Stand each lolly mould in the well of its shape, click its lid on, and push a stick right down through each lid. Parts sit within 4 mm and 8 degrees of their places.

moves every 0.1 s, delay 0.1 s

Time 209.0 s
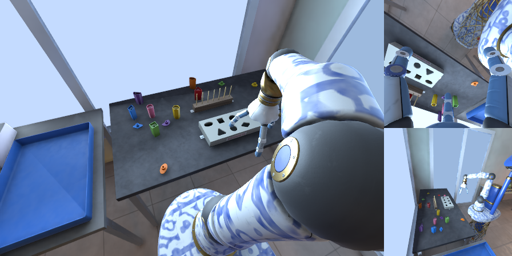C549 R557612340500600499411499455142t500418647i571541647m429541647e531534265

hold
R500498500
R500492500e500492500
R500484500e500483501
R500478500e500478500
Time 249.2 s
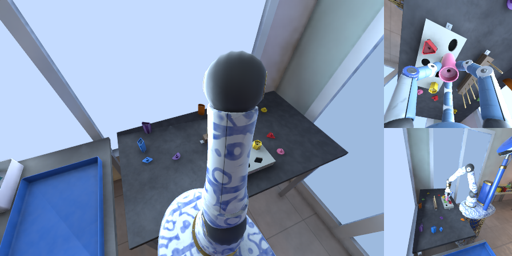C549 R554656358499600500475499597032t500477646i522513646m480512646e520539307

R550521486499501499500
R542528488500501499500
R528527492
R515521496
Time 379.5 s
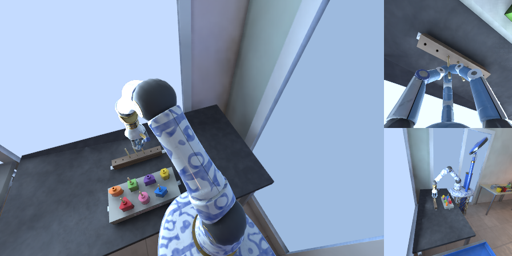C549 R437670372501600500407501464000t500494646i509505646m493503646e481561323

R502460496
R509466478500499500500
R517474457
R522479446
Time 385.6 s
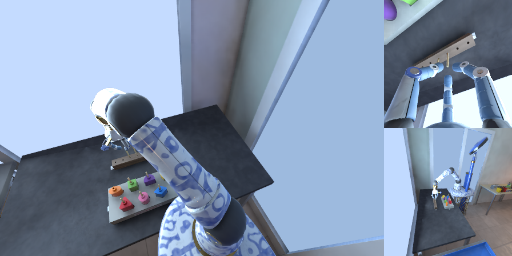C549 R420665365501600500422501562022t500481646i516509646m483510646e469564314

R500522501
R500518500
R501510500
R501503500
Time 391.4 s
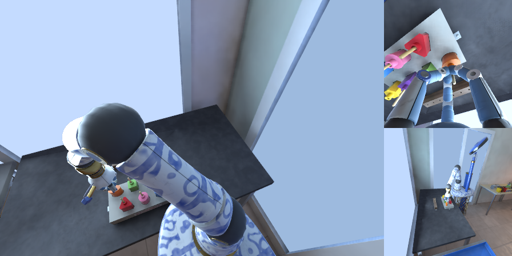C549 R418671317500600500423500563000t500497645i507504646m492504645e471552292

Rt500506497
R500503500
R500506500i490494494
hold
Rt500501500i497498498m502499499
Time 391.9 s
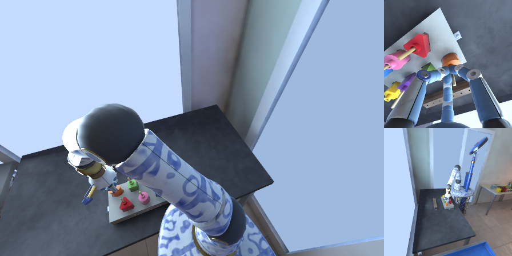C549 R418673317500600500423500563000t500496645i507504646m492504645e470553292

Ri498499498m502500499
Rt500501499
Rt500501499
Rt500497499i500500499m500501499
Rt500489500i505503500m495504500
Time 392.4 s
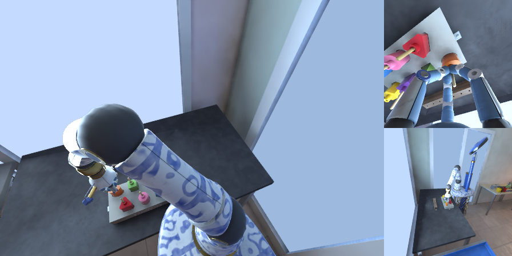C549 R418673317500600501423500563001t500495646i509505646m491505646e470553292

Rt500485501i509505501m492506501
Ri508505501
hold
Ri502501500m499501500
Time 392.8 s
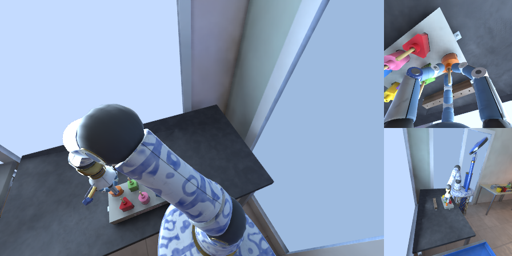C549 R418673317500600500423500563021t500482646i516509646m484509646e470553292

hold
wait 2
R500499500
R500492500e502498495
R500484500
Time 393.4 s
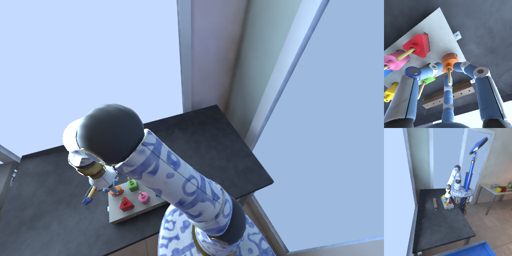C549 R418672317500600500423500564024t500480646i517510646m483510646e471552291

R500480500
R500479501
R500481500
R500484500
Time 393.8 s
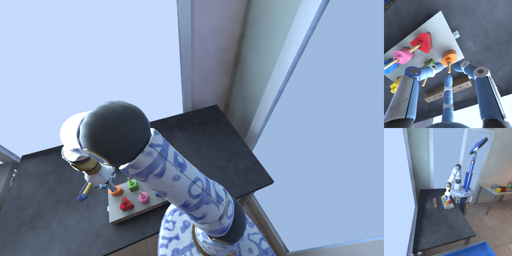C549 R418663317500600500423499563024t500480646i517510646m483510646e475548289

R500491500
hold
hold
hold
R503495511t500501499i498499499m502498499
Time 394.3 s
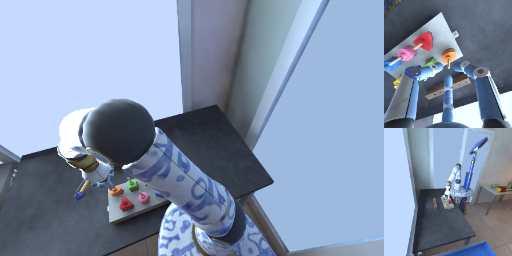C549 R418660317500600500423500563024t500480646i517510646m483510646e476548289

R505491525t500505498i494496497m506496497
R508495543t500501500i499499500m501499500
R511501556500500499500t500503499i496498498m504498498
R512505563t500505498i493496497m507496497
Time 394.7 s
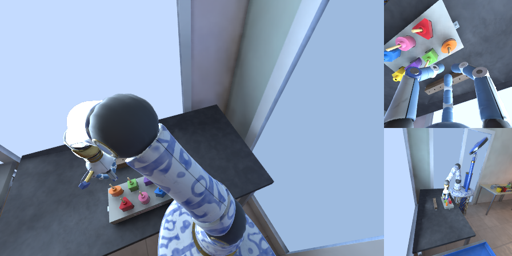C549 R421658331500600500423500563017t500482645i514508645m486508645e476549296

R513507563t500498501i502501501m497501501
R513509561500499500500i505503503m495503503
R512510555t500496502
R509509542
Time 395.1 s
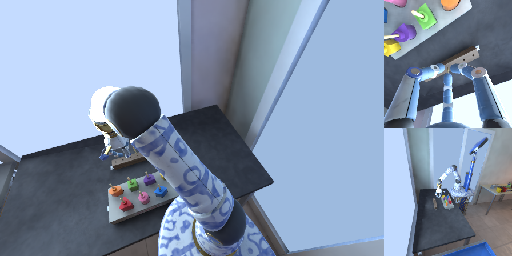C549 R427662358501600499422501563019t500482646i515509646m485509646e474557311

R505507528
R503504513
R501501503
R500499500
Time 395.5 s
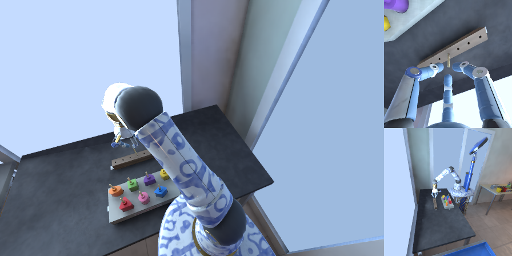C549 R429664368501600499422501563022t500481646i517509647m484509647e474560315

hold
R500501500
R500510500
R499519500
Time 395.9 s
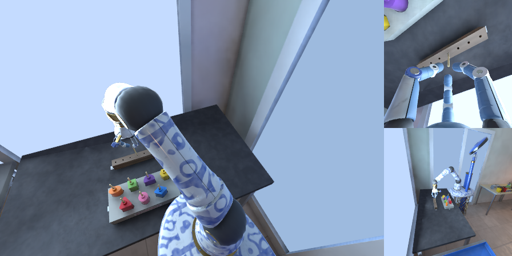C549 R429665368501600500422501563022t500481646i517510647m484509647e473561316

R499522500
R500518500
R501510500
hold
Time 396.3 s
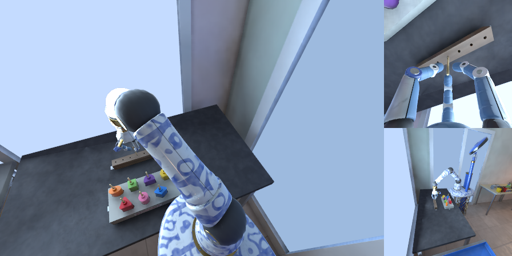C549 R429673368501600500422501563022t500481646i517510647m484509647e471564318

R500500500
hold
Rt500502500i497499500m503498500
Rt500504500i495497500m505497500
Rt500504500
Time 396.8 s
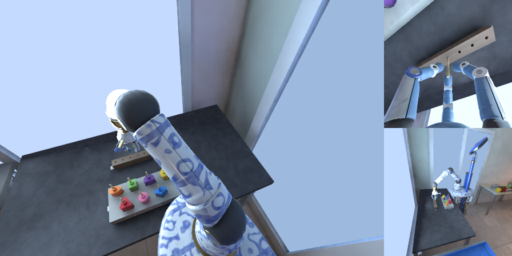C549 R429674368501600500422501563017t500483646i514509647m486508647e471564318

Rt500504500i495497500m505497500
Rt500504500i495497500m505497500
Rt500504501i495497500m505497500
Rt500504500i495497499m505497499
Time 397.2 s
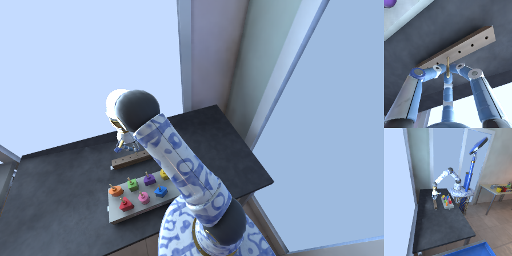C549 R429674368501600500422501563005t500488647i509505647m492505647e471564318

Rt500505500i495497500m505497500
Rt500503499i497498498m503498498
Rt500505497i493496495m507496495
Rt500509495i489493492m511493492
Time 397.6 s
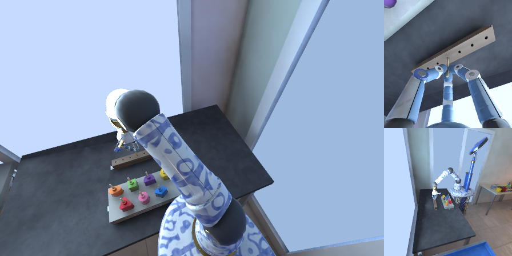C549 R429674368501600500422501563002t500489647i507504647m493504648e471564318

Rt500509495i489493493
R500498500
R500488500
R500475500
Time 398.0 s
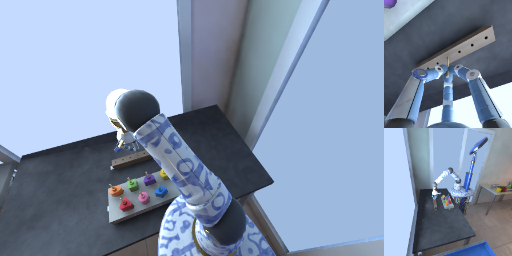C549 R429673368501600500422501563000t500490647i507504646m494504646e471564318

R501466499
R503463498
R516467489
R530474478
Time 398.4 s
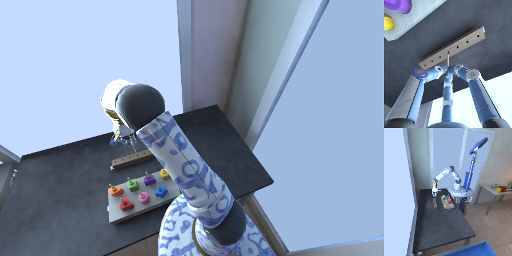C549 R432657366501600500422501563000t500490647i507504646m494504646e478555312

R541480470
R545484466
R547486465
R548488465500500499500
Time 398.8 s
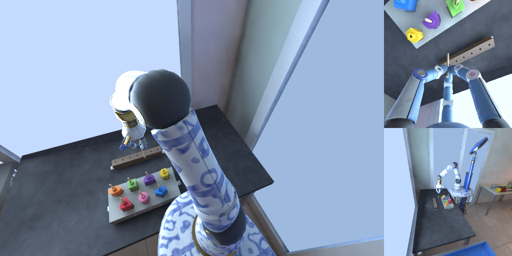C549 R450649352500600500422500563000t500490647i507504646m494504646e494541299

R545491467
R540494470
R531498478
R521501485
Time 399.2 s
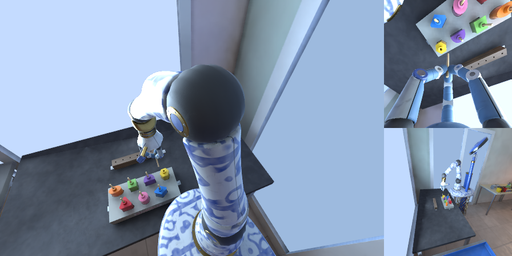C549 R467646339500600501422499563000t500490647i507504646m494504646e508535288

R510502493
R503501498
hold
R500500500
hold
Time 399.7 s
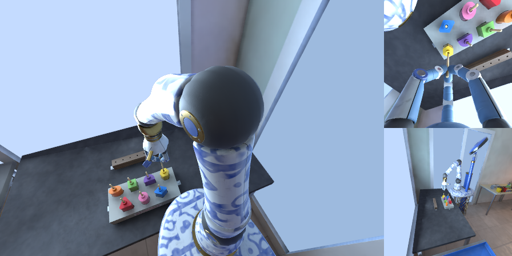C549 R470647337501600500422500563000t500490647i507504646m494504646e510535287

R499503502499500499500
R499506503498500498500
R499509503
R500510501
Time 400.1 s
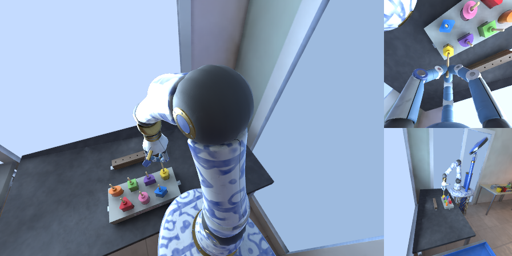C549 R470649338503600498422503563000t500490647i507504646m494504646e507535289

R500507499
Rt500509495i491492494
hold
hold
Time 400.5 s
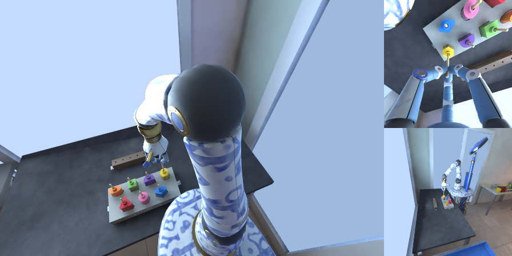C549 R470651338502600498422503563000t500490646i507504646m494504646e506536290

R500511500
R500521500
R500528500
R500531500
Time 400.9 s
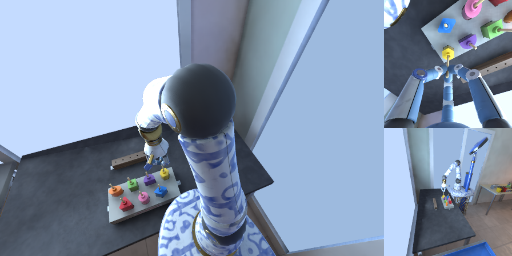C549 R469658338502600498422503563000t500490646i507504646m495503646e502537294

R501531500m509494495e479510514
R501528500
R500521500
R500514500
